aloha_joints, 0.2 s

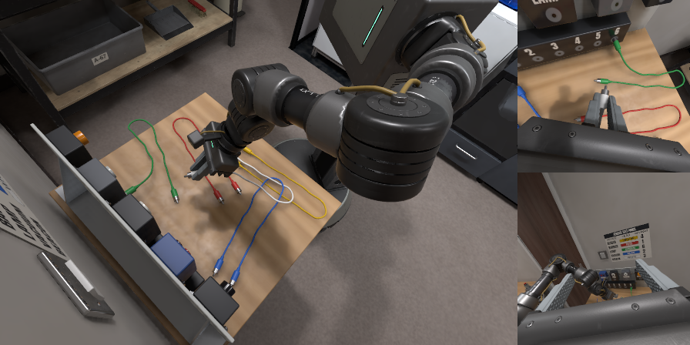R joints 115 40 -52 142 -61 -20 -23, 410 -42 544, 57 82 -7, 81 -58 -8, 110. L joints 110 37 -124 119 -57 -28 -11, 575 270 104, 54 2 -84, 4 -100 0, 14. Torso joints 699. Base. Camera 592 605 699, -23 -45 -86, -96 23 14
[1.925, 0.645, -2.168, 2.071, -1.003, -0.483, -0.196, 0.12, 2.001, 0.694, -0.900, 2.471, -1.067, -0.349, -0.402, 1.00, 0.699, 0.000, 0.000, 0.000]

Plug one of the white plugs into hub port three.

[1.908, 0.596, -2.213, 1.986, -1.168, -0.534, 0.169, 0.00, 2.002, 0.691, -0.901, 2.470, -1.068, -0.350, -0.401, 1.00, 0.699, 0.000, 0.000, 0.000]
